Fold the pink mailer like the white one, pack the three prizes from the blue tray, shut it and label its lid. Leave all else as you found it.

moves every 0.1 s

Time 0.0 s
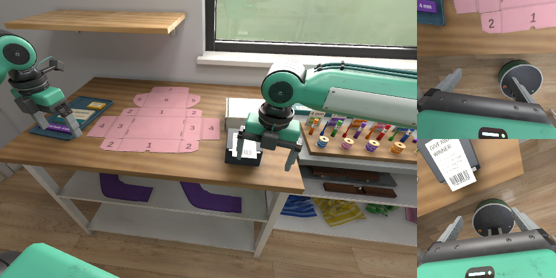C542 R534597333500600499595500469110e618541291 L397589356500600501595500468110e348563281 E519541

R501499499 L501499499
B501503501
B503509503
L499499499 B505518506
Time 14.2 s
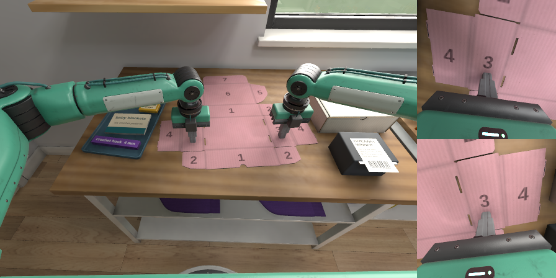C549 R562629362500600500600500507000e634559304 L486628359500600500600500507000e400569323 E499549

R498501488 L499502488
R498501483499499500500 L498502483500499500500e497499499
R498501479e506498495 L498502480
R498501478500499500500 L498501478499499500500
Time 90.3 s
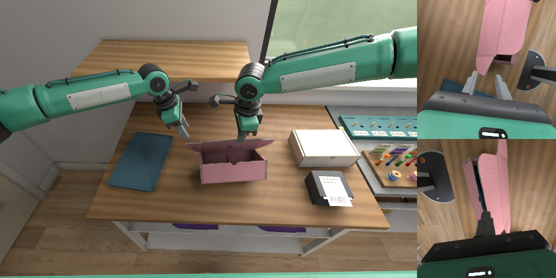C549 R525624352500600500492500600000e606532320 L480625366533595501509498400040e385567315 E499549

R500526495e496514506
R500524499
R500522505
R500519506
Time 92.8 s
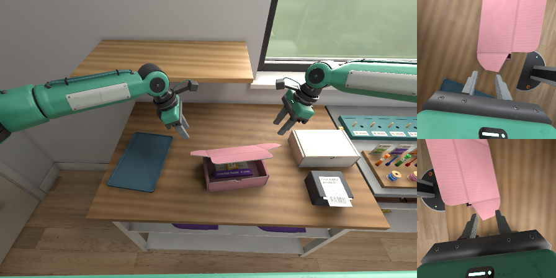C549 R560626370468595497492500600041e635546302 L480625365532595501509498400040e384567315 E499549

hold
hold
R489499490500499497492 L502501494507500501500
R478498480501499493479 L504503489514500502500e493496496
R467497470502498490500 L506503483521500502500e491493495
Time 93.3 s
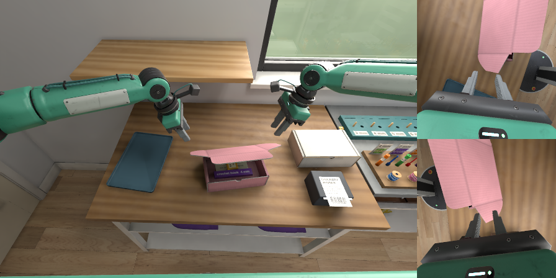C549 R555626366472596498491500600020e633544303 L481626363531595510509508401040e382566314 E499549

R461497463501498487489e474479519 L507504479525501503500e493498495
R458497461501498486500e467476523 L509505477526501504500
R458497463501498487493e461477525 L508506479526500503500
R456501468501498489500e455482527 L507514481527501503500
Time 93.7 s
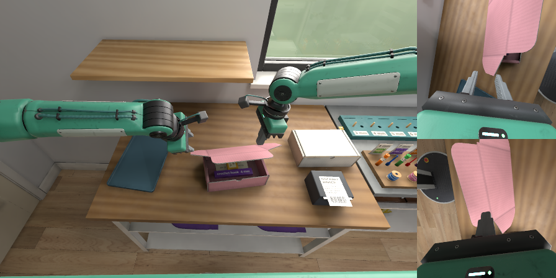C549 R539625350491600499488500599000e621534312 L485629355526586545507544411040e381567313 E499549

R454504474501499491500 L506520484527501504500
R457507482500499495500 L504523486523501503500
R465507490 L502520490517501502500
R481504496 L502512495510501502500
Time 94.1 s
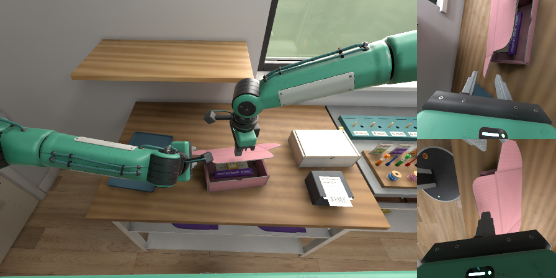C549 R521628342500600500486500599000e603532321 L487638349523568570503571430040e384581312 E499549

L502503498504500501500
hold
hold
hold
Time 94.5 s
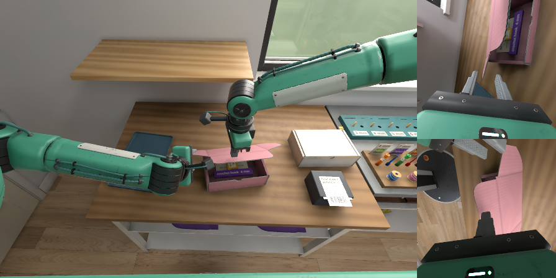C549 R520628342500600500486500599000e601532322 L487639349523565572503574432040e385582312 E499549

hold
hold
R501499499 L499499499
hold
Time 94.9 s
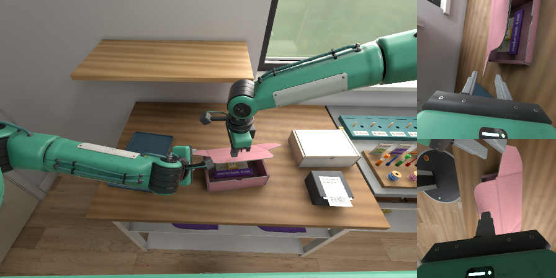C549 R520628342500600500486500599000e602532322 L487639349523566572503574432040e385582312 E499549

L500499499
hold
hold
L499507508500500500494
L498514517500500499488
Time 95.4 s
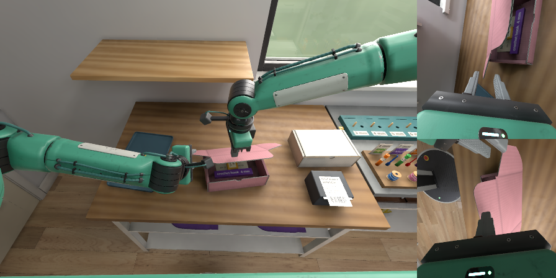C549 R520628342500600500486500599000e602532322 L487641352523566572503573432028e384583312 E499549

L497518520500499499500e501503500
L497516519500499499472e503502501
L498509511e501502500
L499502503
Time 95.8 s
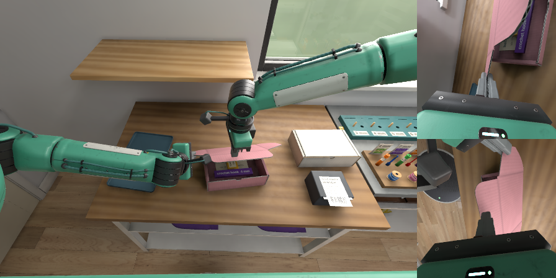C549 R520628342500600500486500599000e602532322 L486647358523565572504573432002e385584312 E499549

hold
R500500499
R502508498
R503516497501500500500e497507503
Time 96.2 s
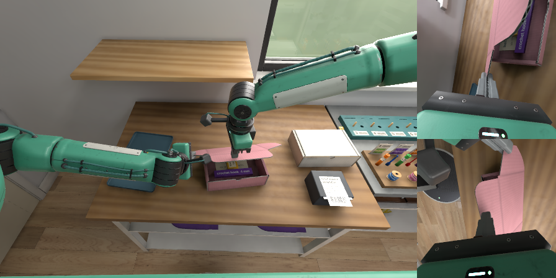C549 R520630342500600500486500599000e602533322 L486647358523565572504573432002e385584312 E499549

R502517494503500500500
R501515493506500500500
R501517493510500501500
R501520495513500502500
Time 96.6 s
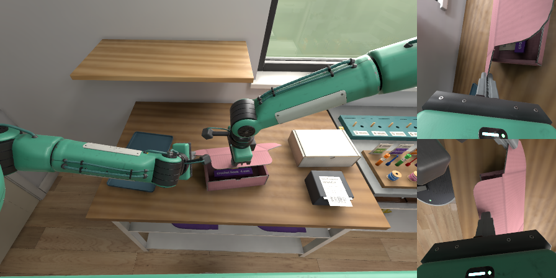C549 R521638340498599511487488598000e601534323 L485647358523565572503574433002e385584312 E499549

R501521498516500502500
R500521502519500502500e502528505
R499519506520500502500e504534505
R499517508520500503500
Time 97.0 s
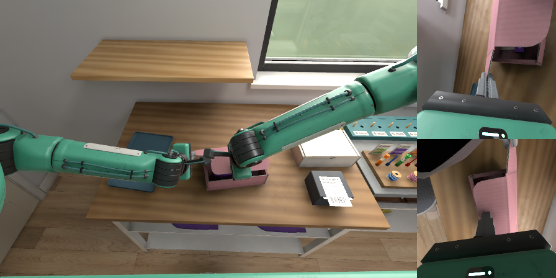C549 R521646342495592538488461591000e602544324 L485647359523565573503574433002e385584312 E499549

R499515511520500503500
R498513513519500503500e501534502
R498510514517500502500e505538499 Le499499500
R498507513513500501500e504529499
